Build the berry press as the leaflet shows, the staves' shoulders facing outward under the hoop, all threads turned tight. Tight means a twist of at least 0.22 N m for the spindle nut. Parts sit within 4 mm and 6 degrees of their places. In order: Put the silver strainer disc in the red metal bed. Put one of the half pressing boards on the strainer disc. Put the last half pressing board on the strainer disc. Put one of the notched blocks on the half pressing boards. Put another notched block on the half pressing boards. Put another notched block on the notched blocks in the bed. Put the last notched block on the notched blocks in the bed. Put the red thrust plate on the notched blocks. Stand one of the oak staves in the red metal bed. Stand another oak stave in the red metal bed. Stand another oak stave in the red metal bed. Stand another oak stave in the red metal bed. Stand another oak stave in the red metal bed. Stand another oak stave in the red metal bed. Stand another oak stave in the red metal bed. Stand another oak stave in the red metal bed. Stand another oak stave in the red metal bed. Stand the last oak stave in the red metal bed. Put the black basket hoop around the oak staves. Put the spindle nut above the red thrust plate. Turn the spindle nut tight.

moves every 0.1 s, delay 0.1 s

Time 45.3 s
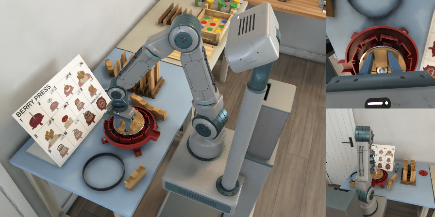C548 R455762463499600500409499542037e517640459

R504490472500503500503
R507499456500504500504
R509505445500506500500
R510509439500507499503
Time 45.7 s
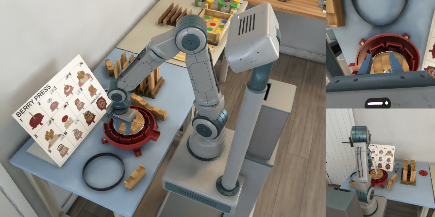C548 R457758453498600500411498545041e521639454

R510511437499508499500
R510512437499507500500
R510513438500507500500
R509513442500507500503
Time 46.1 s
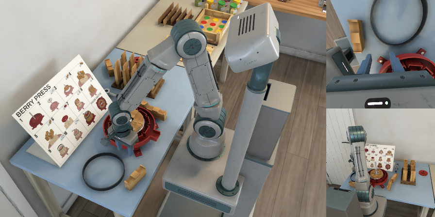C548 R461762428499600500416499554044e518639448

R507514450499506500500
R506514464499504500500
R503514479
R501511491
